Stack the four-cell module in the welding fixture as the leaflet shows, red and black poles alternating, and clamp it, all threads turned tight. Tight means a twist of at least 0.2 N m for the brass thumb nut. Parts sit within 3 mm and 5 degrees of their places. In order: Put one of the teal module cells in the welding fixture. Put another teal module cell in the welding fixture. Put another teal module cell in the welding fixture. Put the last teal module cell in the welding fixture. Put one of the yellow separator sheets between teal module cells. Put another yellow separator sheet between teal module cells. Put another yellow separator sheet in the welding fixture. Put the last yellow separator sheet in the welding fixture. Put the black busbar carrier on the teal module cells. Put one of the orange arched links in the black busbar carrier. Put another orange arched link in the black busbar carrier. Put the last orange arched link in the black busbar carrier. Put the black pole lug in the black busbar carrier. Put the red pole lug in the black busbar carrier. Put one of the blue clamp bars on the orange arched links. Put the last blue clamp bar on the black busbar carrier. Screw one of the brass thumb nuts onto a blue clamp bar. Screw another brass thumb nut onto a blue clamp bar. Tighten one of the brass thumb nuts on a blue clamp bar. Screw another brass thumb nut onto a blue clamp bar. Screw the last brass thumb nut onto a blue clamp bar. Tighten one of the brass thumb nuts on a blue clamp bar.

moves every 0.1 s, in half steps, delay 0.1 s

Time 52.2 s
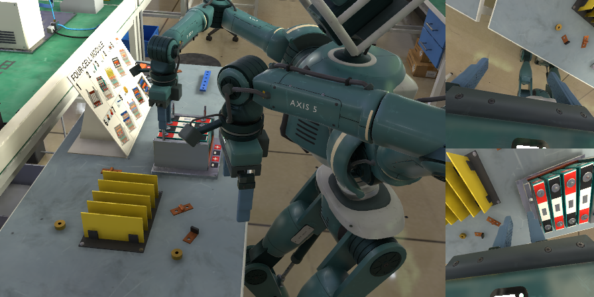C535 R470663510500600500519499598028e504604580 L515626398500600499483501599110e576569356

R428520408499488502500
R435532419500490500500
R444544433500492500500
R462552455499494502500
R478554474
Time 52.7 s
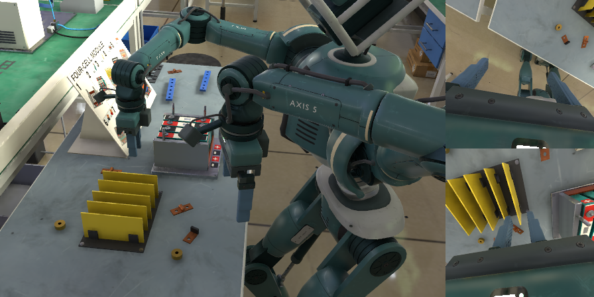C535 R453671489501600500510500600028e489607556 L515626398500600499483501599110e576569356

R488546490
R495534496
R499516502
hold
hold
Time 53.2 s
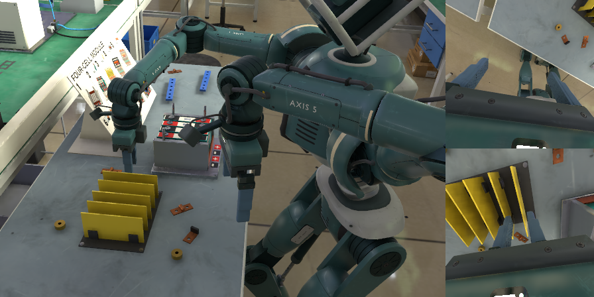C535 R451680487500600500509500600028e487612551 L515626398500600500483500599110e576569356

R500500500
hold
hold
hold
R497502500
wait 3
R496516505e498500496
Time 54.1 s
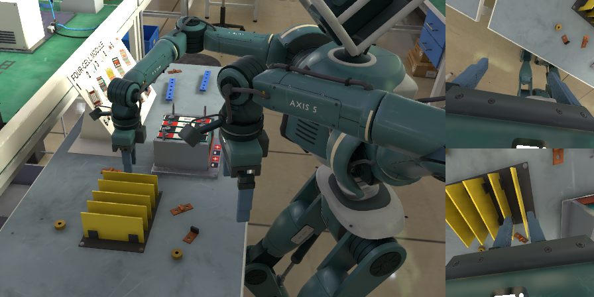C535 R451680487500600500509500600028e487612551 L515626398500600500483500599110e576569356

R492532509
R494536508
R497528503500500500472
R500516500
hold
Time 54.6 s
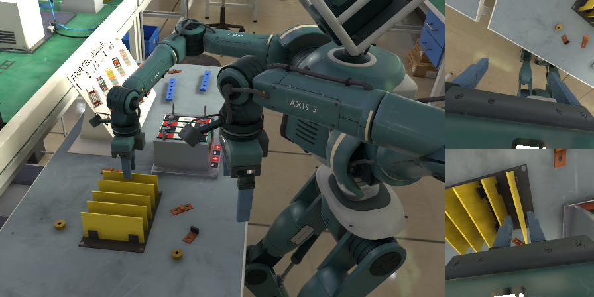C535 R450686488500600500509500600028e487614551 L515626398500600500483500599110e576569356

hold
hold
hold
R500496500
R500474500
